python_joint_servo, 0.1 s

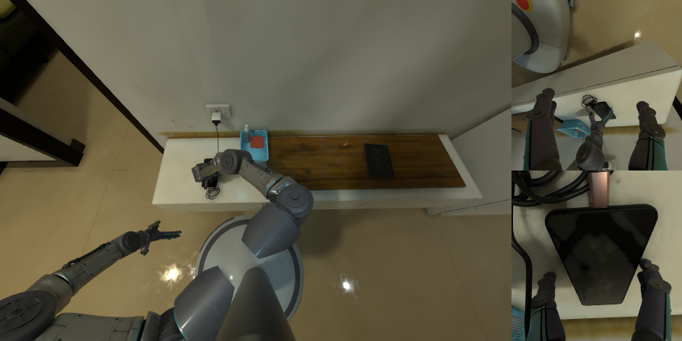R joints 77 5 46 53 -98 -49 16, 427 -127 16, 25 -23 -94, 67 74 0, 83, tips 0 -51 96, 8 50 96, -8 49 97. L joints 122 32 18 116 -39 -12 -141, 310 139 149, 9 -41 -91, 95 30 -4, 83, tips 0 50 96, 8 -50 97, -8 -49 97. Torso joints 25. Camera 22 -43 831, 29 -30 -91, -72 -69 0
right.servo_j([1.340, 0.091, 0.798, 0.920, -1.705, -0.848, 0.271])
right.gripper.move(0.083)
right.move_thumb(0.000, -0.051, 0.096)
right.move_index(0.008, 0.050, 0.096)
right.move_middle(-0.008, 0.049, 0.097)
left.servo_j([2.138, 0.554, 0.317, 2.017, -0.672, -0.203, -2.459])
left.gripper.move(0.083)
left.move_thumb(0.000, 0.050, 0.096)
left.move_index(0.008, -0.050, 0.097)
left.move_middle(-0.008, -0.049, 0.097)
torso.move(0.025)

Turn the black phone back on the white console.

right.servo_j([1.400, 0.119, 0.834, 1.009, -1.726, -0.899, 0.297])
right.move_index(0.008, 0.049, 0.096)
right.move_middle(-0.008, 0.049, 0.096)
left.servo_j([2.139, 0.555, 0.317, 2.017, -0.672, -0.203, -2.459])
left.move_index(0.008, -0.049, 0.097)
left.move_middle(-0.008, -0.050, 0.097)
